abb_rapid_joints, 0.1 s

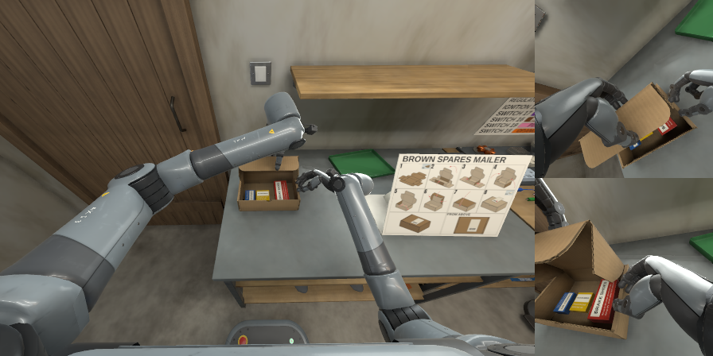R joints 9 15 -5 104 44 -64 37, 594 -137 883, 0 76 -65, 99 -10 -13, 23, tips 20 28 123, 25 68 124, 6 68 124, -13 41 65. L joints 69 23 -58 88 46 -95 67, 610 -39 1009, -20 8 -98, -98 -1 20, 58, tips 17 -8 124, 27 -83 124, 6 -83 124, -13 -40 66. Torso joints 672. Base. Head -1 47. Camera 125 0 1427, 69 -1 -73, -1 -100 0
T_ROB_R: MoveAbsJ [8.9,14.8,-5.4,103.9,43.9,-64.1,36.7], vmax, fine, tool0;
T_ROB_R: g_MoveTo 23.1;
T_ROB_R: Set_thumb [19.9,28.3,123.2];
T_ROB_R: Set_index [25.4,67.9,123.9];
T_ROB_R: Set_middle [5.6,67.7,123.8];
T_ROB_R: Set_ring [-13.2,40.9,64.8];
T_ROB_L: MoveAbsJ [69.1,23.3,-58.4,87.6,46.2,-95.1,67.1], vmax, fine, tool0;
T_ROB_L: g_MoveTo 58.3;
T_ROB_L: Set_thumb [16.8,-8.5,123.8];
T_ROB_L: Set_index [26.9,-83.2,124.2];
T_ROB_L: Set_middle [5.6,-83.3,124.2];
T_ROB_L: Set_ring [-13.1,-40.4,66.3];
Set_torso [671.8];
Set_base [0.0,0.0,0.0];
Set_head [-0.5,46.7];

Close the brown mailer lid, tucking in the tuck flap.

T_ROB_R: MoveAbsJ [9.1,14.7,-6.2,101.8,43.1,-64.5,36.7], vmax, fine, tool0;
T_ROB_R: g_MoveTo 28.5;
T_ROB_R: Set_thumb [16.9,24.9,123.8];
T_ROB_R: Set_index [25.5,68.9,124.7];
T_ROB_R: Set_middle [5.6,69.7,124.8];
T_ROB_R: Set_ring [-13.2,40.9,64.9];
T_ROB_L: MoveAbsJ [64.7,25.8,-63.6,96.6,36.0,-93.8,73.5], vmax, fine, tool0;
T_ROB_L: g_MoveTo 40.1;
T_ROB_L: Set_thumb [16.8,-14.4,123.8];
T_ROB_L: Set_index [27.0,-79.4,124.3];
T_ROB_L: Set_middle [5.6,-80.3,124.2];
T_ROB_L: Set_ring [-13.1,-40.3,64.4];
Set_torso [670.6];
Set_head [-0.6,46.7];
